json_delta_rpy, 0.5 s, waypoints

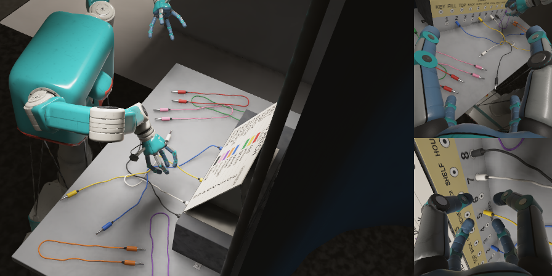R 437 -231 169, 61 -27 -75, -14 89 -44, 41, tips 0 -27 123, 27 0 123, 0 28 123, -27 0 123. L 292 350 298, 42 -82 -39, -23 -51 83, 126, tips 0 73 123, 73 0 123, 0 -73 123, -73 0 123. Base. Camera 590 -1265 1513, -2 67 -74, 98 18 13

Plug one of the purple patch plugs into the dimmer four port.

{"right": {"position": {"x": 1.7, "y": -116.1, "z": 17.0}, "rotation": {"roll": 1.5, "pitch": 4.2, "yaw": -18.8}, "thumb": {"thumb_x": 0.0, "thumb_y": 0.1, "thumb_z": 0.2}, "index": {"index_x": -0.2, "index_y": 0.0, "index_z": 0.0}, "middle": {"middle_x": 0.0, "middle_y": -0.1, "middle_z": 0.1}, "ring": {"ring_x": 0.3, "ring_y": 0.0, "ring_z": 0.2}}, "left": {"position": {"x": -0.1, "y": 0.1, "z": 0.6}, "rotation": {"roll": 0.1, "pitch": -0.1, "yaw": 0.0}}, "base": {"forward": -0.2, "left": -0.1, "turn_left": 0.1}}
